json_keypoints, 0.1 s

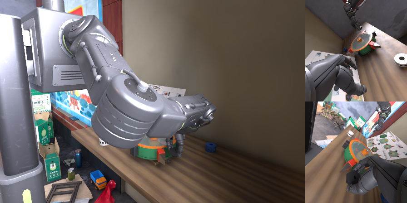R 292 -351 101, 0 0 -100, 31 95 0, 34, tips 13 14 105, 20 60 105, 5 61 105, -8 35 48, -18 34 43. L 400 97 161, 0 0 -100, -16 99 0, 33, tips 13 -8 104, 13 -70 105, 5 -36 62, -8 -34 55, -18 -33 50. Base. Camera -192 -699 407, 71 67 -21, 69 -72 2
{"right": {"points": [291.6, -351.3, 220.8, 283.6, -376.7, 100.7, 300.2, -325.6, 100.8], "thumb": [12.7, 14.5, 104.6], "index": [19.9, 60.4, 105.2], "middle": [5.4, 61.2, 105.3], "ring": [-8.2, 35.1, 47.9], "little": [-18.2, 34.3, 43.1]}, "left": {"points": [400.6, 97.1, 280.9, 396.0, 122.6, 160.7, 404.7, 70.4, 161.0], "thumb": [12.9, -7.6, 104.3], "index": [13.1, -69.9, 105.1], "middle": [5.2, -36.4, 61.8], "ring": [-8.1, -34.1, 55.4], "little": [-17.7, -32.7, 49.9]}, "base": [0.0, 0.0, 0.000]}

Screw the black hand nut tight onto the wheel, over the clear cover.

{"right": {"points": [304.0, -320.9, 229.0, 305.8, -340.0, 109.0, 302.4, -301.2, 109.1], "thumb": [13.5, 30.3, 101.5], "index": [19.0, 52.3, 104.2], "middle": [5.3, 53.5, 103.2], "ring": [-8.3, 34.7, 48.4], "little": [-17.6, 33.7, 43.5]}, "left": {"points": [400.7, 97.5, 280.9, 396.2, 122.8, 160.8, 404.8, 71.0, 161.0], "thumb": [13.0, -8.3, 104.3], "index": [13.2, -69.8, 105.1], "middle": [5.2, -36.3, 61.1], "ring": [-8.1, -34.3, 55.2], "little": [-17.9, -33.2, 49.4]}, "base": [-0.1, 0.1, 0.000]}
